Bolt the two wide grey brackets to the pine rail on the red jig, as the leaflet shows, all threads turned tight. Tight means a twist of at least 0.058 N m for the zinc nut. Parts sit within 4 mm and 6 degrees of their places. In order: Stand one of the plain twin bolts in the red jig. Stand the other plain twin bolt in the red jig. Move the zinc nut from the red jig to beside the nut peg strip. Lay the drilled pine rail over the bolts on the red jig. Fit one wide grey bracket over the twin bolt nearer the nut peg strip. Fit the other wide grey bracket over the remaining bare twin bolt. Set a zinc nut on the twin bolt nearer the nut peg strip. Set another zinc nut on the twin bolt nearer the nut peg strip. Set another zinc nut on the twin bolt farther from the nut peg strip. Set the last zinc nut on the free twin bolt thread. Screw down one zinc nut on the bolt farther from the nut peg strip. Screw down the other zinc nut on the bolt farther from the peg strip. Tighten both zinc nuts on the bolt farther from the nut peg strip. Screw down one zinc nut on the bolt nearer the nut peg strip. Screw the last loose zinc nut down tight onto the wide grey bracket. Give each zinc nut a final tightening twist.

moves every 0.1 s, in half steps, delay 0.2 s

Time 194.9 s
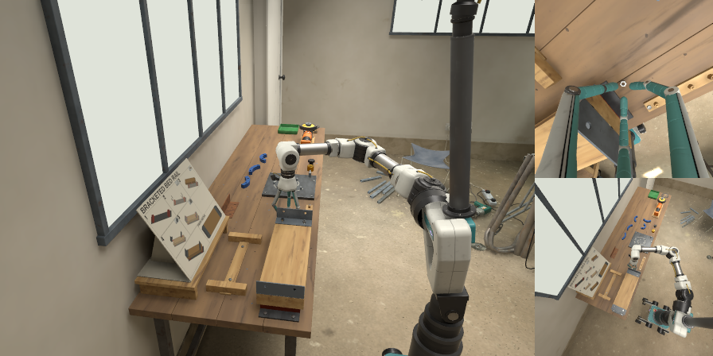C526 R520713595500600500595500531025t500481700i516510699m483510700e605644623

R501544497500492500500
R501536497
R501528497
R501516497
R501508497
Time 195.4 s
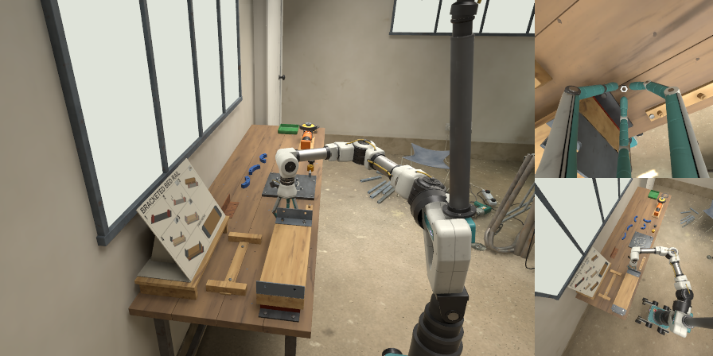C526 R520722595500600500593500536025t500481700i516510699m483510700e604647623

hold
hold
Rt500504500i497498500m503498500
Rt500505500i496498500m504497500
Rt500505500
Rt500505500i496498500m504497500
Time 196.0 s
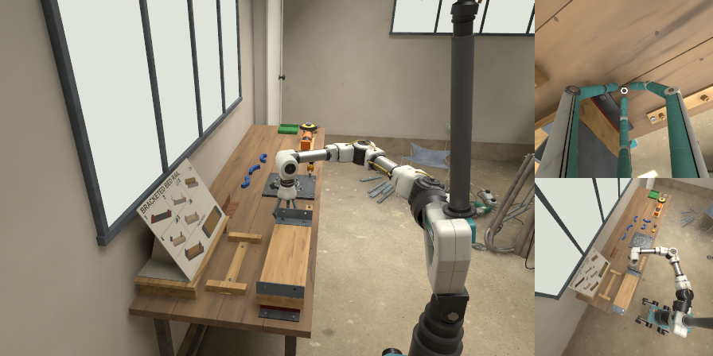C526 R520723595500600500593500536021t500484699i515509699m485509699e604648623

Rt500505500i496498500m504498500
Rt500505500i496498500m504498500
Rt500505500i496498500m504498500
Rt500501500i501500500m500499500
Rt500506498i492495497m508495497
Rt500514494i482489492m518489492
